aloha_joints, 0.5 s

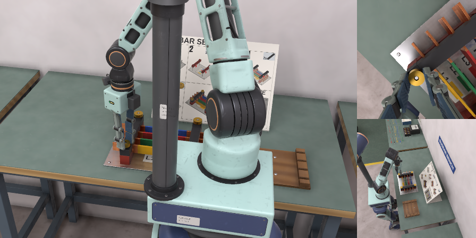R joints -24 31 38 128 -36 32 -156, 233 312 90, 0 0 -100, 91 -42 0, 28. Torso joints 432. Base. Camera -785 10 860, 83 12 -55, 16 -99 3
[-0.424, 0.538, 0.656, 2.231, -0.630, 0.564, -2.715, 0.20, 0.432, 0.000, 0.000, 0.000]

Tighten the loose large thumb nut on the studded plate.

[-0.540, 0.499, 0.515, 2.230, -0.487, 0.524, -2.211, 0.12, 0.432, 0.000, 0.000, 0.000]
